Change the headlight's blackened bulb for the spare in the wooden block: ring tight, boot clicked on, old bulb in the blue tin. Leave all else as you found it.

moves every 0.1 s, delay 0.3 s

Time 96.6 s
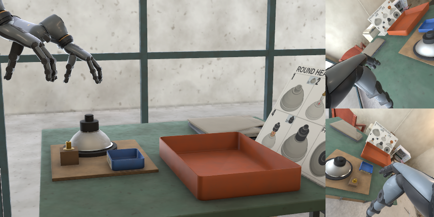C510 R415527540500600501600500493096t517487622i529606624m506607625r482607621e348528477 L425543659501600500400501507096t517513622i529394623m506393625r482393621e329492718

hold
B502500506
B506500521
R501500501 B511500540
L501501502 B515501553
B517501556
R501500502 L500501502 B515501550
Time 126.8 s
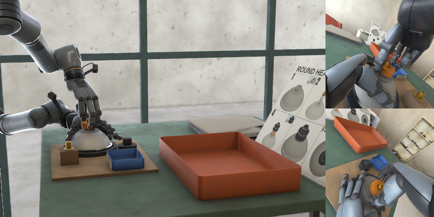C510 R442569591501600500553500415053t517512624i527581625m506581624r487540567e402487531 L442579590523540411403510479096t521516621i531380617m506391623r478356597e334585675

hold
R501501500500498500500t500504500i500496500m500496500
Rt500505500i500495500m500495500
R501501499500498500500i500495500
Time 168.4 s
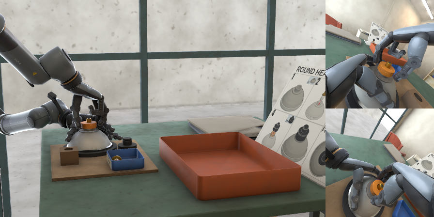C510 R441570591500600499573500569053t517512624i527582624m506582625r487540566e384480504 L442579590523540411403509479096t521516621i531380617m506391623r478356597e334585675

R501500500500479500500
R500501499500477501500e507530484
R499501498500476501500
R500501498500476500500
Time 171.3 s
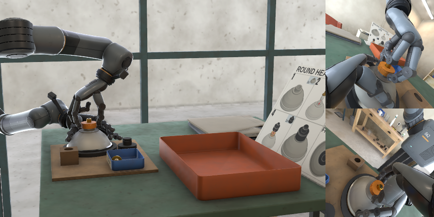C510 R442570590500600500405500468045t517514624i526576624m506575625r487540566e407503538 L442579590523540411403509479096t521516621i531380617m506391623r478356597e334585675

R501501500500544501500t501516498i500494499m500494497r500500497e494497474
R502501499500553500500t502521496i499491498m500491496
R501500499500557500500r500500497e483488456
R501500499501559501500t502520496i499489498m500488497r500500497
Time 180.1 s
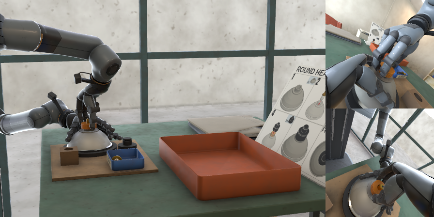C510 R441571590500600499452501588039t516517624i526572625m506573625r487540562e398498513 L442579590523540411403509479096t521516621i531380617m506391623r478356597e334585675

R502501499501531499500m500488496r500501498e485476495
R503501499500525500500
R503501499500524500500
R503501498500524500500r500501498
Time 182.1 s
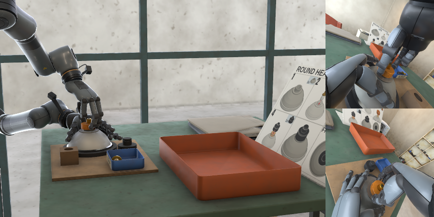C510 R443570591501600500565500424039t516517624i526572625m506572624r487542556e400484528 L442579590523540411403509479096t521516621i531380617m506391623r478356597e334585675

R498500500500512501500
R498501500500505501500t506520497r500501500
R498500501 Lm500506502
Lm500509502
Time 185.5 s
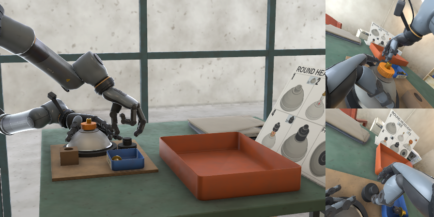C510 R472574580500600500599500490045t517516624i526577625m506576625r487540567e397492513 L442579590523540411403510479096t521516621i531380617m506391624r478356597e334585675

R501505500t500505500i499493500m500494500
Rt500505500i499493500m500494500
R501501500t500505500i499493500m500494500
Rt500505500i500499499m500493499
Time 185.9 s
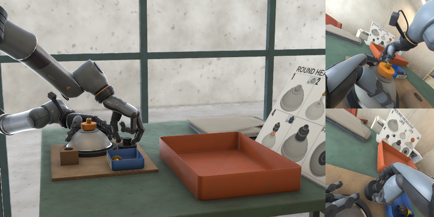C510 R472580580500600500599500490032t517520624i526569625m506568625r487540567e398494514 L442579590523540411403510479096t521516621i531380617m506391624r478356597e334585675

Rt500502500i500496499m500498499
Rt501509498i499494498m500496498r500500499
R501500500t501514496i499491498m500494497r500500497
R501495500t501515496
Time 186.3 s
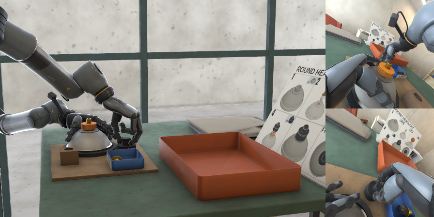C510 R472581580500600500599500490021t517524624i525563625m506561626r487540567e398494514 L442579590523540411403510479096t521516621i531380617m506391624r478356597e334585675

R501487500i499491497m500493497r500500497
R500474500i499490497r500500497
R499462501r500500497
R496451501500500501500t502514496r500500497e488476495
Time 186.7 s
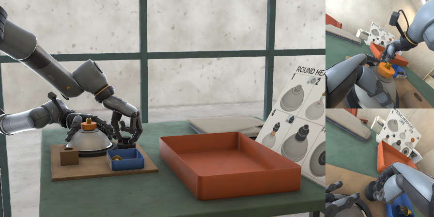C510 R472579580500600500599500490018t517526623i525562625m506560625r487540564e398494514 L443579590523540411403509479096t521516621i531380617m506391624r478356597e334585675

R490446504t502516496m500493497r500500497e485474494
R473458511e485479493
R456476517t502518496i499489497m500492497r500501498e486484493
R450490519t502518495r500501498e490488495
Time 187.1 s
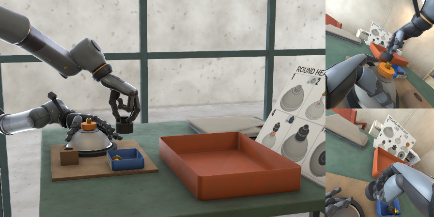C510 R471561580500600501599500490017t517527623i525561625m506559624r487540560e394487512 L443579590523540411403509479096t521516621i531380617m506391624r478356597e334585675

R452499519i499489496e494492498
R462502515r500501499e497495500
R473503511e498496500
R486502506
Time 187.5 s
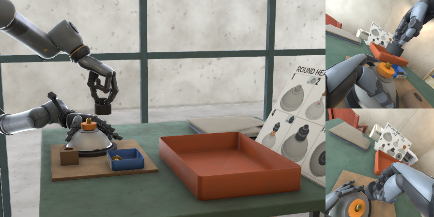C510 R452551587500600501599500489015t517528623i525560625m506558624r487541558e388480509 L442579590523540411403509479096t521516621i531380617m506391624r478356597e335585675

hold
hold
hold
R501510500501499500500t503521493i499488496m500492496r500501500
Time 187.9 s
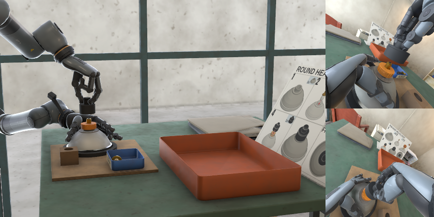C510 R442551591500600501599500489014t517528623i525560625m506558624r487542557e387478509 L442579590523540411403510479096t521516621i531380617m506391624r478356597e334585675

R502519499503500500500t504529489i499484494m500488494
R502522499t504530488i499483493m500487493
R502520500t504531488i498481493m500486493
R501517500t503524492i499484495m500489495r500500499
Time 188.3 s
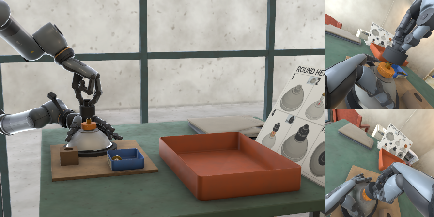C510 R442554591500600502600500490014t517529623i525560625m506558624r486542557e387479509 L442579590523540411403510479096t521516621i531380617m506391624r478356597e334585675

R501515499500500500500t503523493i499486495m500490496
R501520499t503527490i499485494m500489495
R501522498t503532488i499485494m500488494
R501518499t504535486i499483493m500487493
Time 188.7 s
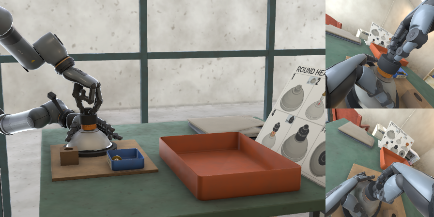C510 R442560591501600504599499490015t517527624i525559625m506557624r486543556e389482509 L442579590523540411403510479096t521516621i531380617m506391624r478356597e335585675

R501521499500500502500
R501523499
R500525499m500487494
Re505504504
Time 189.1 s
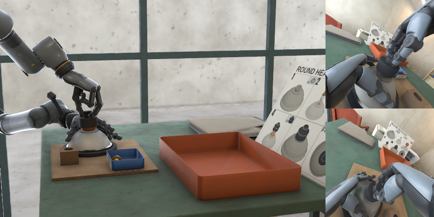C510 R442562591503600504599498490016t515524624i524558624m506556623r486543556e390484509 L442579590523540411403510479096t521515621i531380617m506390624r478356597e335585675

hold
R500521499
R500518499
R500514499
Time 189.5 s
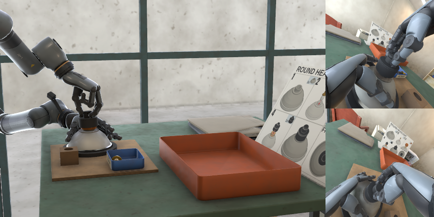C510 R442562591504600504599497490017t515523624i524558624m506556623r486543556e391484509 L442579590523540411403510479096t521515621i531380617m506390624r478356597e335585676

R500511499
R500510499
R500509499
hold
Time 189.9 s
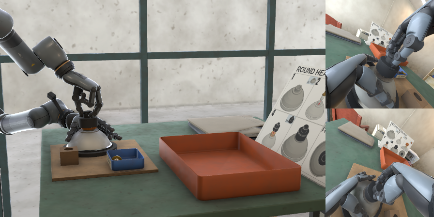C510 R442562591502600504599498490017t515524624i525558624m506556623r486543556e390483509 L442579590523540411403509479096t521515621i531380617m506390624r478356597e335585676

hold
R500500499
R500492499
R501482500 L501507501
R500476500t505532489i499483494m500487493
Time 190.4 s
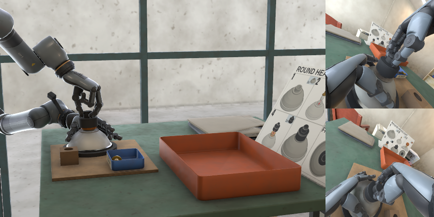C510 R442562591502600503599499490017t515524624i525558624m506556624r486543556e390483509 L442579590523540411403509479096t521516621i531380617m506390624r478356597e334585675

R500480500t504526492i499486495m500489494
R501488500t504526493e495492500
R502495500
R501499500
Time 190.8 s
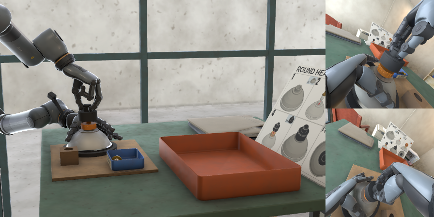C510 R442555591501600503599500490017t515525623i525560625m506557625r486543556e388481508 L442579590523540411403509479096t521516621i531380617m506391624r478356597e334585675

hold
R501500501 L501507502
R502502501
R503509500500500501500
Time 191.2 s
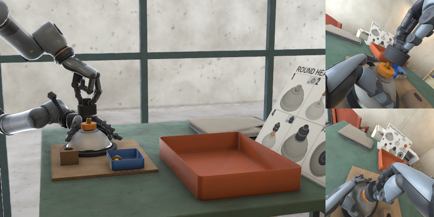C510 R442552591500600503599500490017t515525624i525560625m506557625r486543556e387479508 L442579590523540411403509479096t521516621i531380617m506391624r478356597e334585675

R503516500
R502520500
R501520500
R501517500
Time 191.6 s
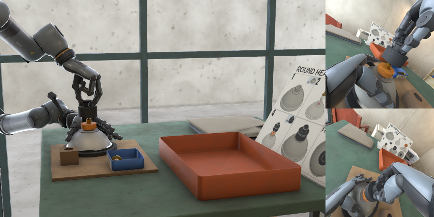C510 R442554591500600503599501490017t515525624i525560625m506558625r486543556e387479508 L442579590523540411403509479096t521516621i531380617m506391624r478356597e334585675

R501515500
R502513500
R501512500
R501512500
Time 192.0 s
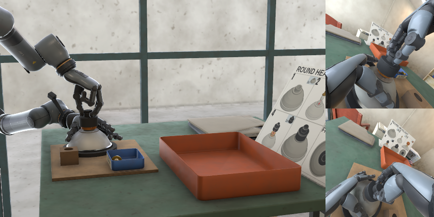C510 R442562591500600503599501490017t515525624i525560625m506558625r486543556e390482509 L442579590523540411403509479096t521517621i531380617m506391624r478356597e334585675

R501515501t505528491i499485494m500488493
R501518500t505532489i499484494m500487493e504503504 L501507501
R502519501t505534487i499483493m500486492e504503504
Rt505536486i499482493m500485492e504506502
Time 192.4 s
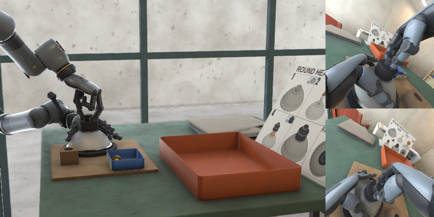C510 R442565591500600503599500490018t515525624i525559625m506557625r486543556e391484509 L442579590523540411403510479096t521516621i531380617m506391624r478356597e334585675

R501518500500500501500
R501513500
R501507500
R500503500
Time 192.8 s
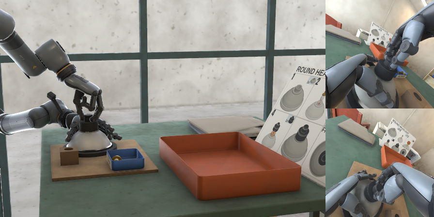C510 R443565591500600503599500490018t515524624i525559625m506557624r486543556e391484510 L442579590523540411403510479096t521515621i531380617m506390624r478356597e335585676

R500500501
R501498501
R501497501
R501497500 L501507501
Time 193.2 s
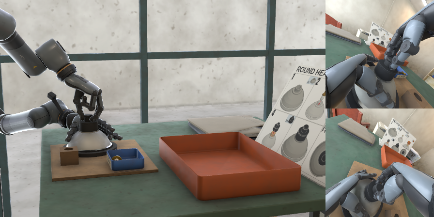C510 R443565591500600502599501490017t515525623i525560625m506558625r486543556e391484510 L442579590523540411403509479096t521516621i531380617m506391624r478356597e334585676

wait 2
Re500506496
Re502517492
R501498500e502524488
Re502527489
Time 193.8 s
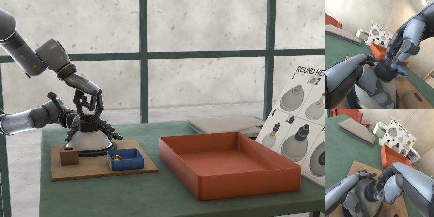C510 R443565591499600502599501490017t515525623i525560625m506558625r486543556e391483510 L443579590523540411403509479096t521516621i531380617m506391624r478356597e334585675

Re502528490
Re502529492
R501498499e501529493
Re500530493
